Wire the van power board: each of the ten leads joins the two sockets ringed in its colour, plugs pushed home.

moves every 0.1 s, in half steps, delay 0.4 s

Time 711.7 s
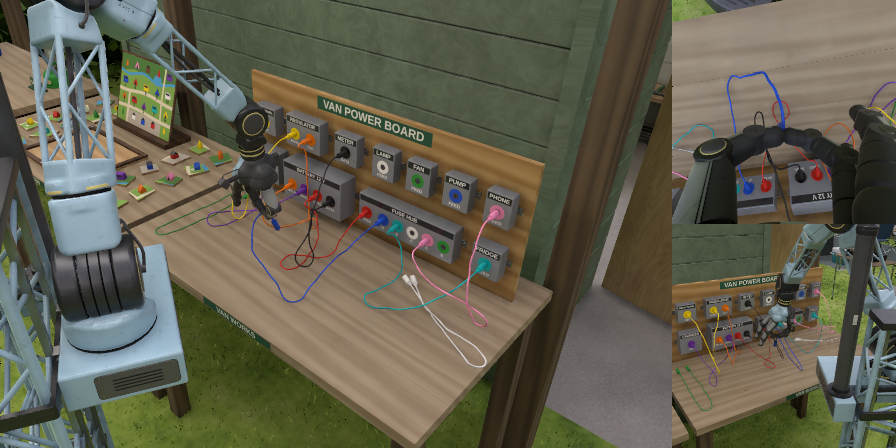C533 R459697564508599512440495580000t500489659i530594677m500508662r470594677e390547503

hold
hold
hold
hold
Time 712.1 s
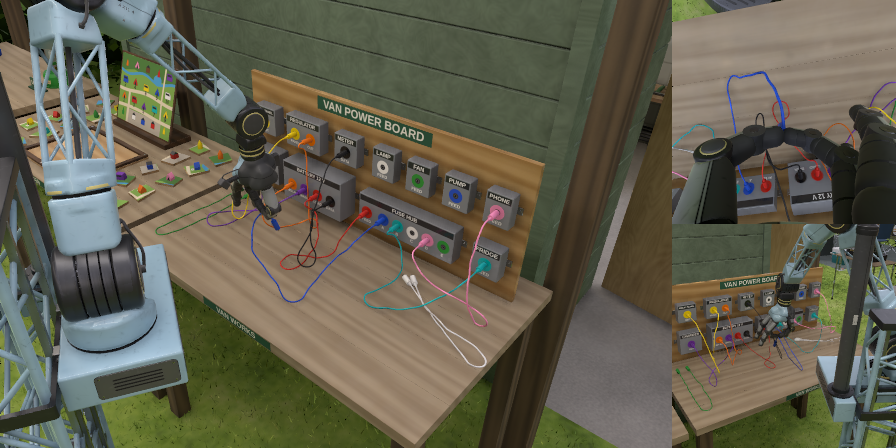C533 R459697564508599512440495580000t500489659i530594677m500508662r470594677e390547503

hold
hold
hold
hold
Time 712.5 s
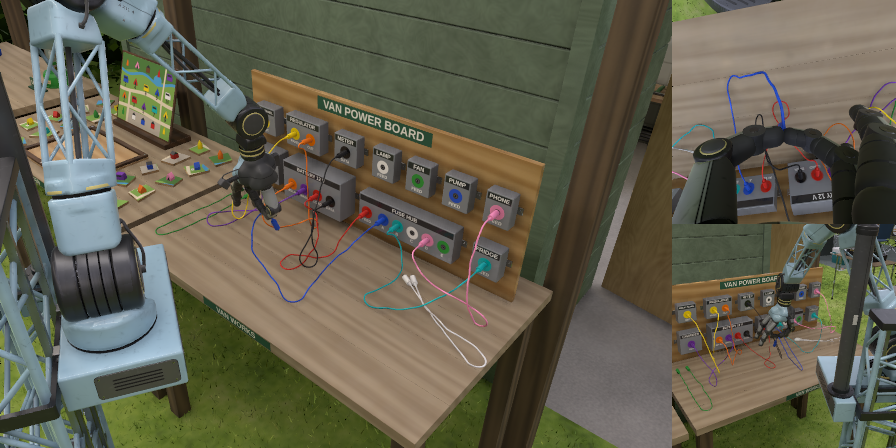C533 R459697564508599512441495580000t500489659i530594677m500508662r470594677e390547503

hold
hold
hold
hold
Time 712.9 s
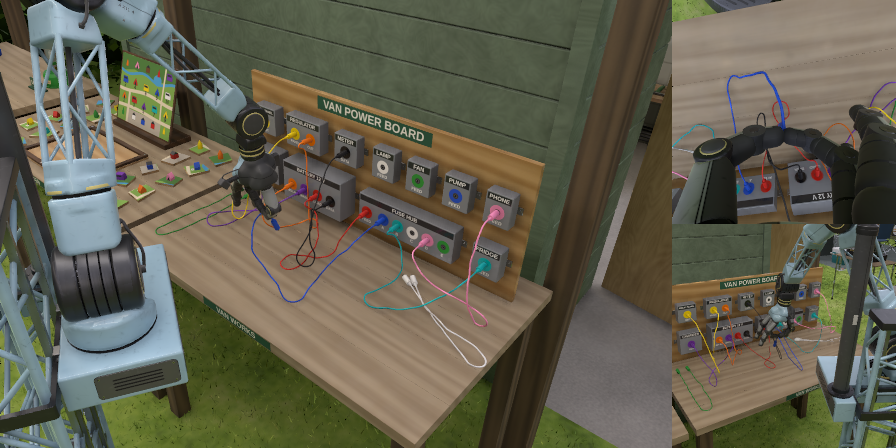C533 R459697564508599512441495580000t500489659i530594677m500508662r470594677e390547503

R493512504
R485528508500498500500
R477548516500490500500
R469560523500482500500
R466566525500478500500t500514490m500479485
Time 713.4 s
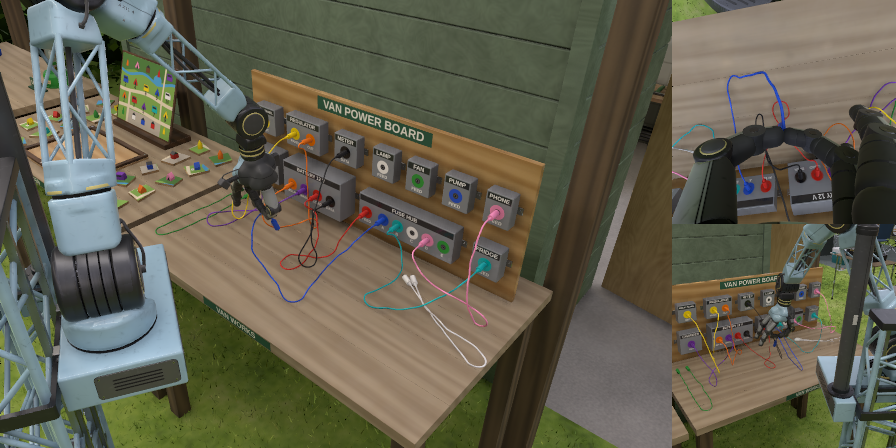C533 R459697564508599512441495580000t500489659i530594677m500508662r470594677e390547503

R465570524500476500500t500516489i500501500m500475482
R466570523500474500500t500518487m500472479
R467572520503472500500t500520485m500469476e542524540
R471574510503474500500t500522483m500467472e555524537
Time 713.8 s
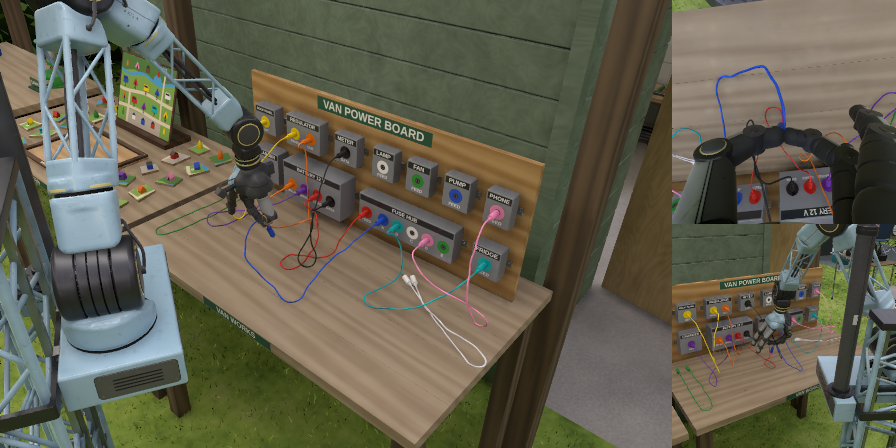C533 R454706568508599512435496576000t500489659i530594677m500508662r470594677e391550509

R479576495501476501500t500524481m500464469e566524534
R482576484500480500500e575524532
R484572477500486500500e578524526
R482558468e577518513
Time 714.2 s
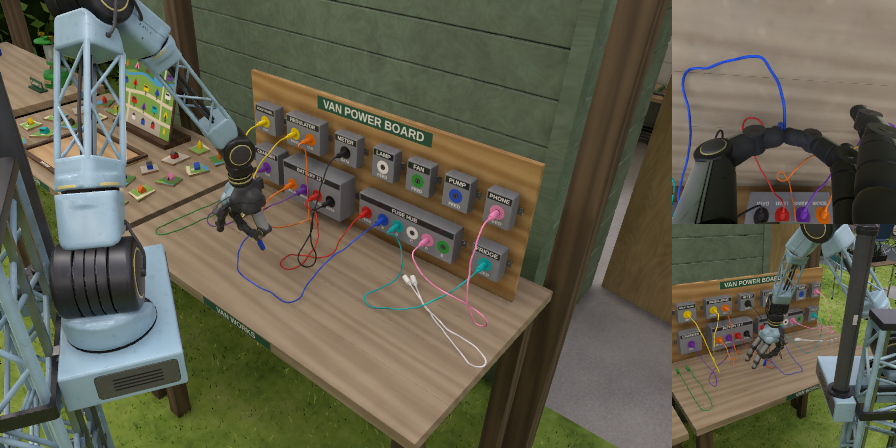C533 R446722573506599513422496562000t500489659i530595676m500508661r470594677e395557520

R480544464t500523482i500500499m500465470r500501499e575512502
R484528468t500515487i500508496m500475479r500508496e571506495
R488518475t500498497i500516490m500497493r500517491e563504492
R494514487t500487499i500514492m500514498r500526483e537506496
